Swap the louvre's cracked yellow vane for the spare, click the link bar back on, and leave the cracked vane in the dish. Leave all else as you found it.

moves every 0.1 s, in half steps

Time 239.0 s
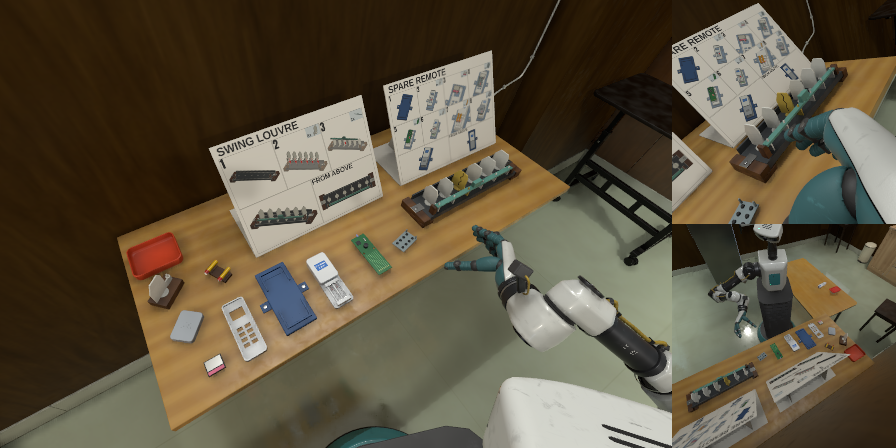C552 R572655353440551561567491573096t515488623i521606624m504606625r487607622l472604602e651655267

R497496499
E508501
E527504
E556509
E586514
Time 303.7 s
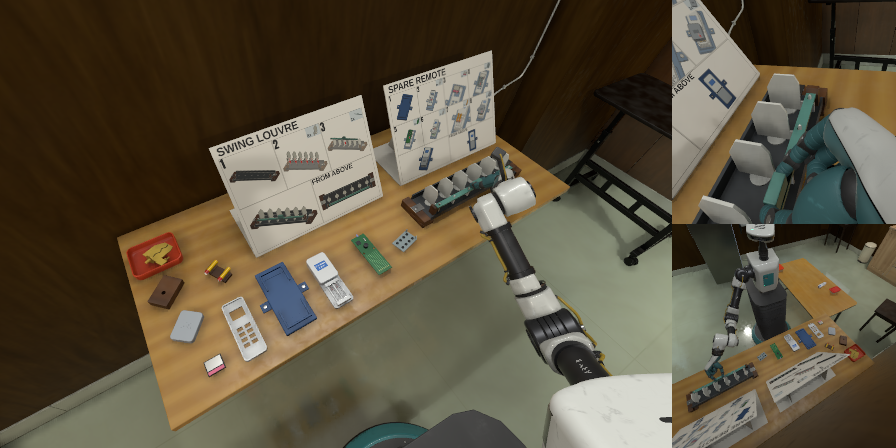C552 R607675424464573558585501552017t514524625i515566626m506545563r490542556l478541551e617676310

Rt500497500i500503500
Rt500495500i500505500
Rt500494500i500508500m500498503r500500503l500500503
Rt500498500i500505500m500500506r500499504l500499503
Rt500501500i500502499m500500506r500498507l501498506
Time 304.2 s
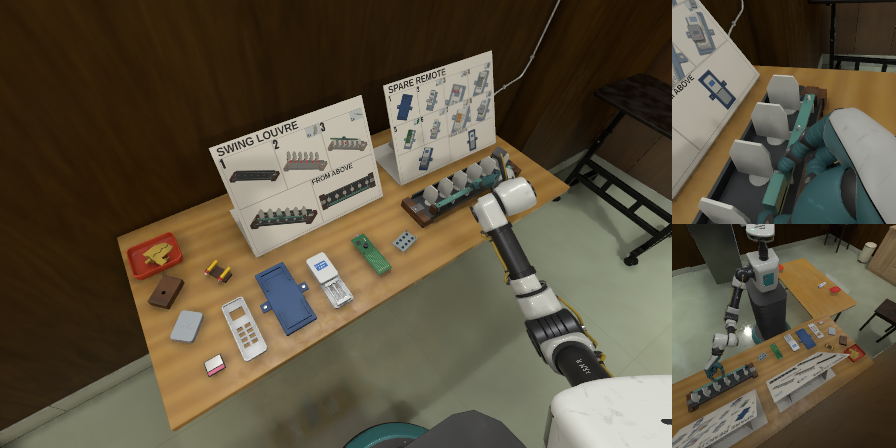C552 R607674423464573558585500552023t514520624i515572626m506544567r490542559l478541554e618676310

Rt501502500m500500506r500499504l500499504
Rm500500502r500500504l500500503
R500494496i500501500m500500502r500500502l500500502
R502478490m500500502r500500502
R508458484t500494500i500506500r500500502
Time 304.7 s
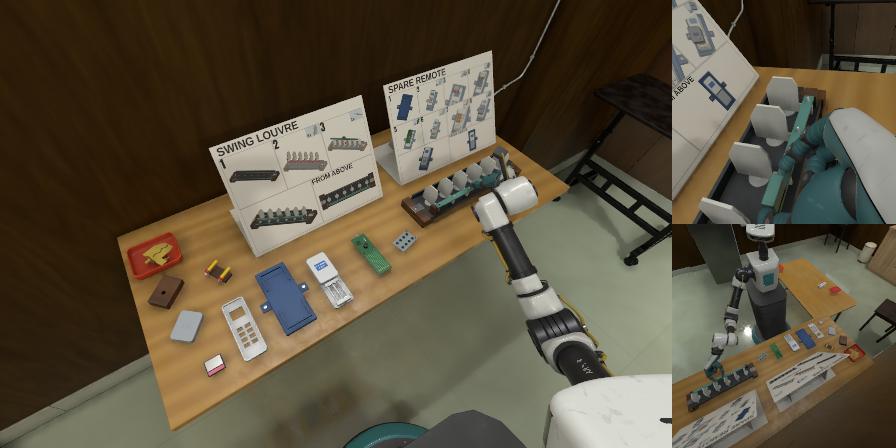C552 R608672423464573558585501552022t515521625i515573625m507544572r490541565l478540558e618675310

R514444472t500487500i500513500m500500502r500500502l500500501
R522440460m500500502r500499501
R533430446i500507500
R539422438
R533432442500500500500
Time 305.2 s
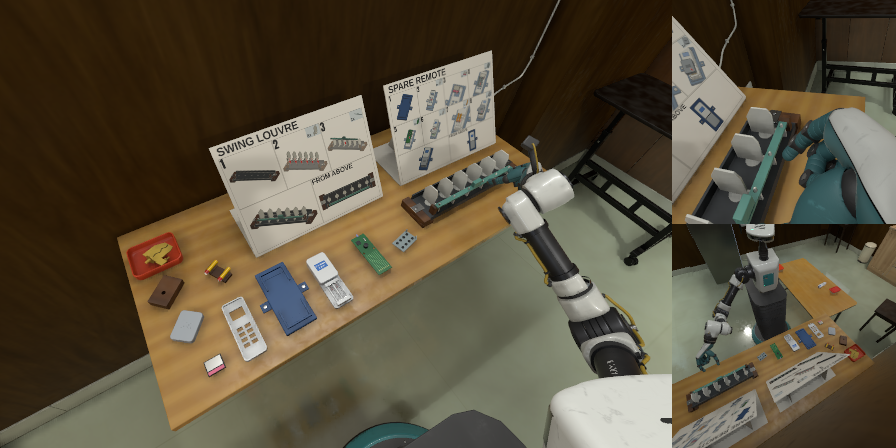C552 R615657411464573559586500552041t515509625i515585625m506544574r490540566l478540559e636667307

R522450456
R508472476
R500486490
hold
hold
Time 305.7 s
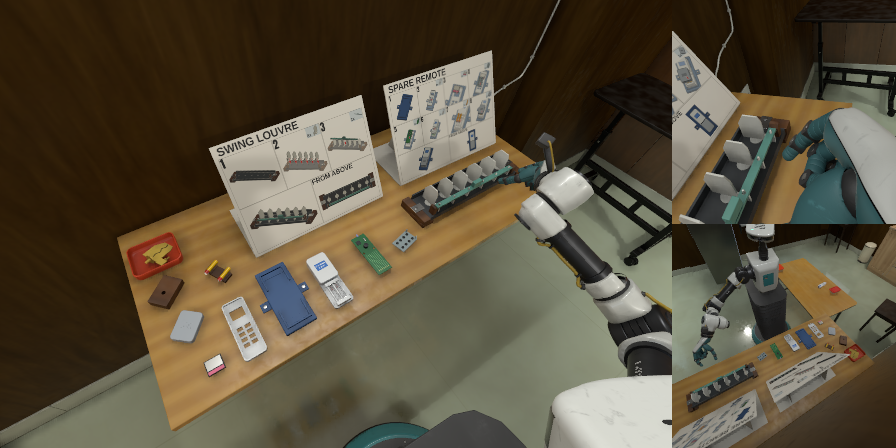C552 R617652407464573559585500552041t515508625i515585625m506544574r490540566l478540559e648656304

hold
hold
hold
hold
hold
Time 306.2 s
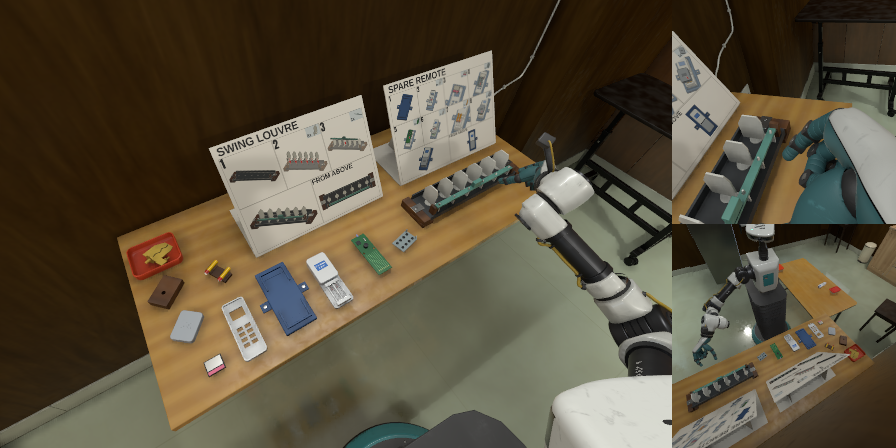C552 R617652407464573558585500552041t515508625i515585625m506544574r490540566l478540559e649656304

hold
hold
hold
hold
hold
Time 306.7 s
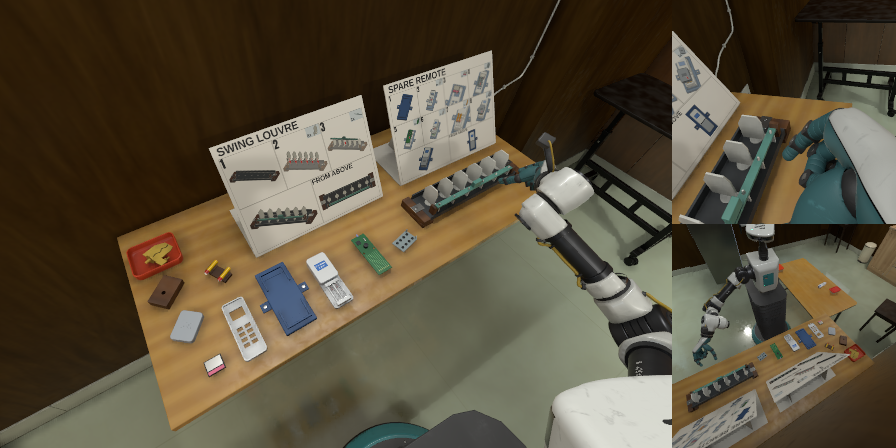C552 R617652407464573558585500552041t515508625i515585625m506544574r490540566l478540559e649656304

done
